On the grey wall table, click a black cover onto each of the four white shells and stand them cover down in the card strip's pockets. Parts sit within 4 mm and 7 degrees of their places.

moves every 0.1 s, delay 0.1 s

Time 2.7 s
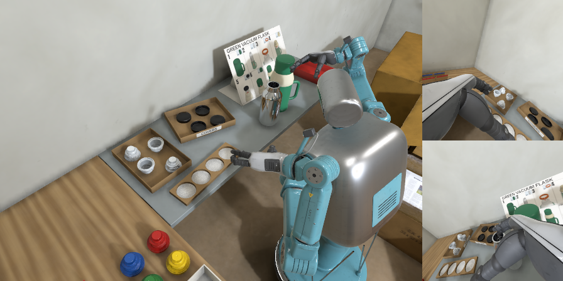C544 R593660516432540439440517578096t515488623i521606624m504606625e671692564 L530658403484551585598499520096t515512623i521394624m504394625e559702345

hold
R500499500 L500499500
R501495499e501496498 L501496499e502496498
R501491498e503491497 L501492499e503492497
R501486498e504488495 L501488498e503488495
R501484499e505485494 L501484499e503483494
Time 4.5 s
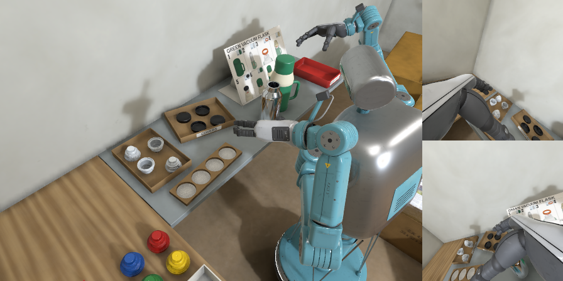C544 R594630515431540439440515578096t515488623i521606624m504606625e677664554 L531628402484550585598499520096t515512623i521394624m504394625e564670335

R500478500e503479494 L500478500e502476494
R500479500e504479494 L500479500e502476494
R500479500e504479494 L500478500e502476494
R500478501e504478494 L500477501e502475495
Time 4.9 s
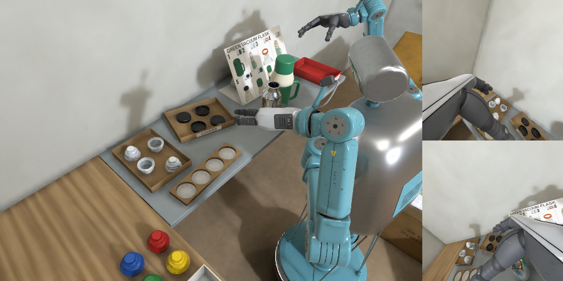C544 R594620515432540439440515578096t515488623i521606624m504606625e679655552 L531618402484550585598499520096t515512623i521394624m504394625e565660333

R499481501e503480495 L499481501e501478495
R499481501e503480495 L499481500e501478495
R500478500e503478494 L500479500e502476495
R500476500e503476494 L500476500e502473495
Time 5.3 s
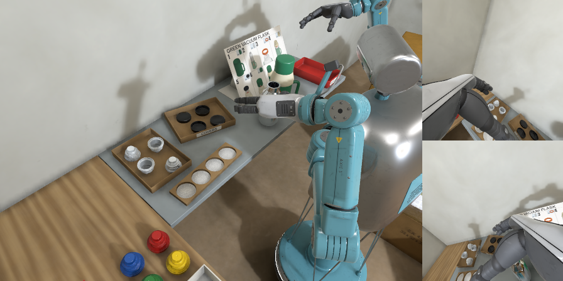C544 R594612515431540439440515578096t515488623i521606624m504606625e680646549 L531610403484550585598499520096t515512623i521394624m504394625e566649331

R500477500e503477495 L500476501e502474496
R500481500e502480495 L500480501e501477496
R500481501e502480495 L499480500e501477496
R500478501e503478495 L499478500e501475496
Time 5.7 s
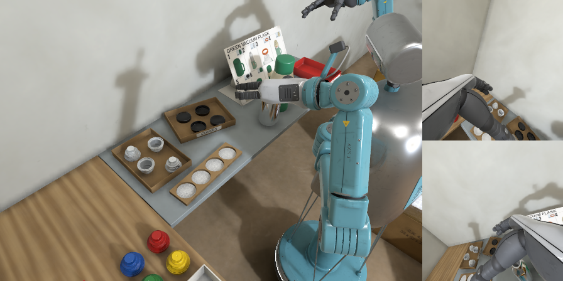C544 R594602515431540439440516578096t515488623i521606624m504606625e681637547 L531600403484550585598499520096t515512623i521394624m504394625e567639329

R500478500e503476495 L500477500e502474496
R499478500e502477495 L500478501499500500500e502475496
R499480501499500499500e502479496 L500480501e501476497
R499480501e502479496 L499480501e501477497
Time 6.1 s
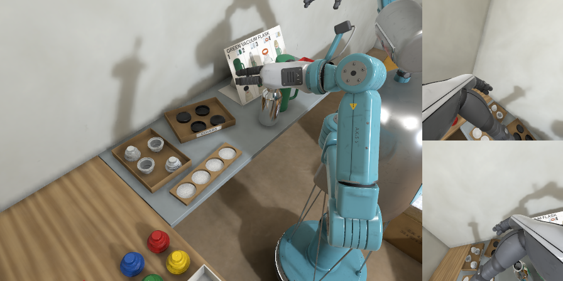C544 R594593515431540439440515578096t515488623i521606624m504606625e683627545 L531590403484550585598499520096t515512623i521394624m504394625e567628327

R500481501e503480496 L499481501e502478497
R500484501e503483497 L500484500e502481497
R500488501e504487498 L500488500e501485497
R499492501e502491498 L499491501e500490498
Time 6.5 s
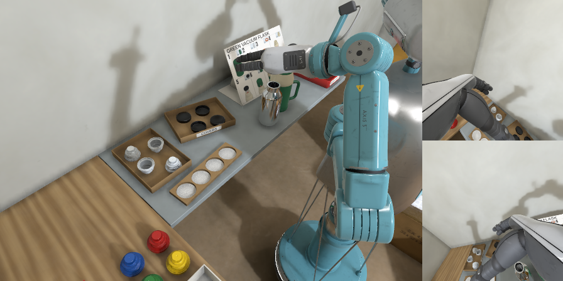C544 R593585516432540439440517578096t515488623i521606624m504606625e684619544 L530583403484551585598499520096t515512623i521394624m504394625e568618326

Le501495499
hold
hold
hold
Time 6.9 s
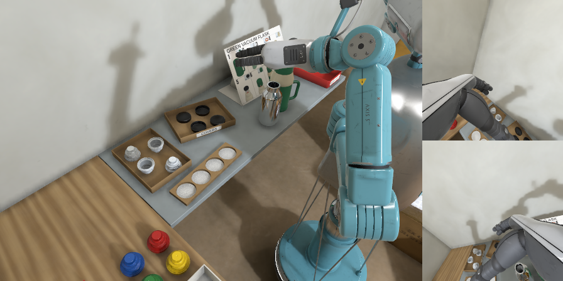C544 R593583516432540439440517578096t515488623i521606624m504606625e684617543 L530581404484551585598499520096t515512623i521394624m504394625e568616325

hold
hold
B502503502
B505511507
B509520513
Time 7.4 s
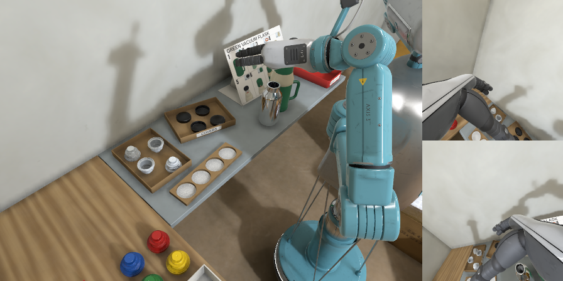C544 R592583516432540439439517578096t515488623i521606624m504606625e683617543 L530580403483551585598499520096t515512623i521394624m504394625e568616325

B514530519
B518538524
B521545528
B523551532
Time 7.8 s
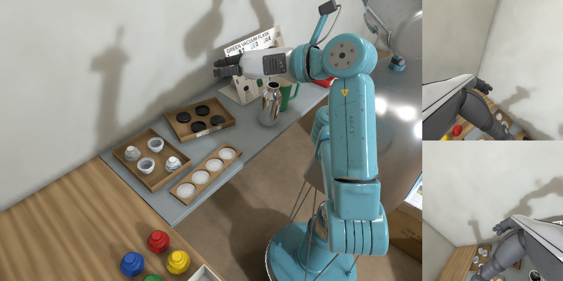C544 R570583509436540434435517574096t515488623i521606624m504606625e663617543 L515580392478551583596499526096t515512623i521394624m504394625e560616318

B525555535
B526557536
B526559537
B526559537
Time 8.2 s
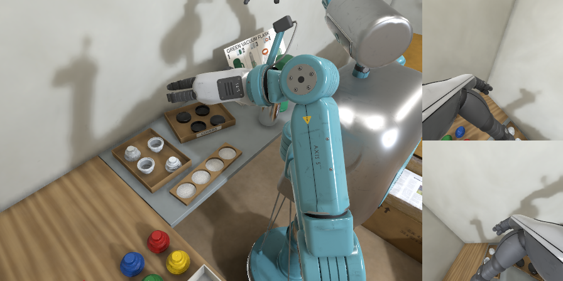C544 R534583495444540428427517566096t515488623i521606624m504606625e624617538 L492580373469551580593499537096t515512623i521394624m504394625e546616304

B525556536
B523552533
B521547530
B519541526
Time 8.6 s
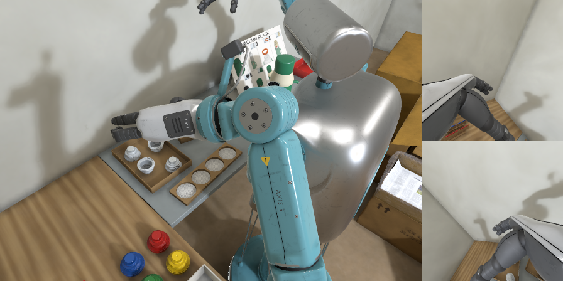C544 R500583476452540422420517558096t515488623i521606624m504606625e585617529 L472580350460551577588499547096t515512623i521394624m504394625e533616288

B516534521
B512525516
B507516510
B503506504
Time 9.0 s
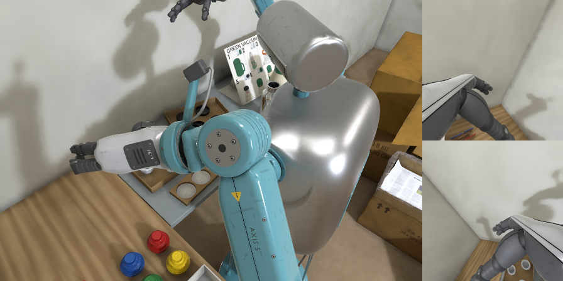C544 R482583464457540419417517553096t515488623i521606624m504606625e561617521 L462581336456551574585499552096t515512623i521394624m504394625e525616277

hold
hold
hold
hold
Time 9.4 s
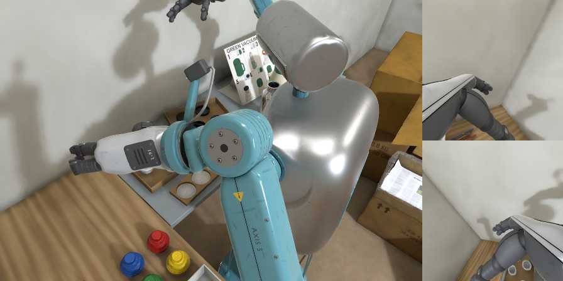C544 R483583464457540419417517553096t515488623i521606624m504606625e558617520 L462580337455551574585499552096t515512623i521394624m504394625e525616276

hold
hold
hold
R500501500499500499500t500505501i500495501m500495500 L498501501t500496501i500505501m500505500
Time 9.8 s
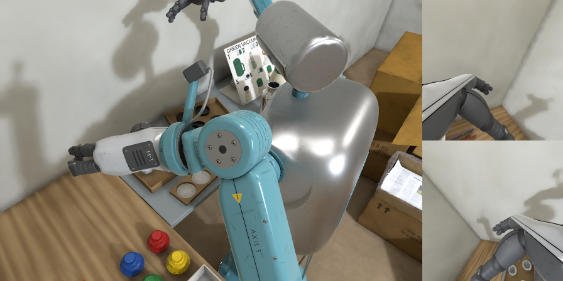C544 R482583464457540419417517553096t515488623i521606624m504606625e558617520 L462580336455551574585499552096t515512623i521394624m504394625e525616276

R500502498498500498500t500510501i500490501m500489500 L496502503499501500500t500490501i500510501m500510500
R501504497494499496500t500511501i500488501m500488500 L491506507496503501500t500489503i500506502m500504501
R502506495490498494500t500512500i500488500m500488500 L485509512494504501500t500498500i500501500m500501500
R502508494487498493500t500506501i500497500m500499500 L479511516493506502500t500499500i500501500m500500499
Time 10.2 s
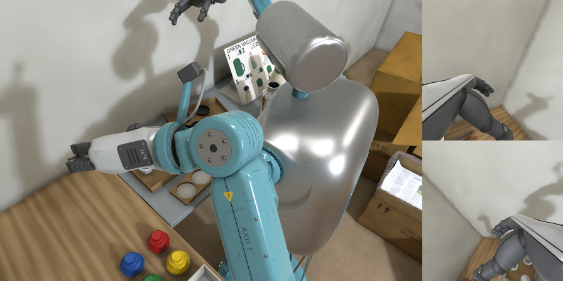C544 R483584463459537416417523550081t515498624i521594626m504595625e558617520 L459582338457553573587501550087t515503625i521401626m504400626e523616276

R503510493485497491500t501521500i500488500m500494500 L476513518492507502500t500482501i500513501m500508500
R504511493485497490500t500503500i500498500m500496500 L475515519492507502500t501462499i499523500m500514500
R504510493485497490500t500515499i500490500m500493500 L476516519492506502500t500502499i500494498m500502500
R505508494485498489500t499493499i500503500m500499500 L477516520492506502500t500511499i500488498m500498500
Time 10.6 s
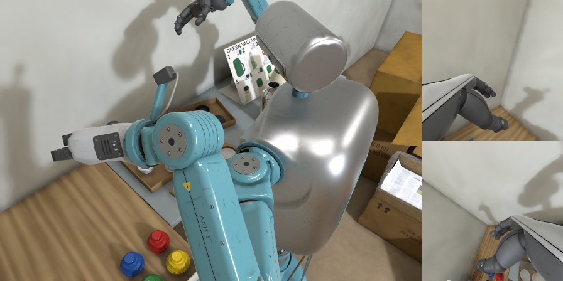C544 R484588459467523408420544540060t516511625i521585626m504589625e558622521 L449588346463561570591509540051t516480626i520419628m504410626e515614276

R506507494484498489500 L478517520493506501500t499523499i501486498m500494500
R506507494485498489500t500491500 L479519520493506501500
R505508495485498489500 L480519520493505501500t500505499i500500499
R505507496485498489500 L480519521494505501500
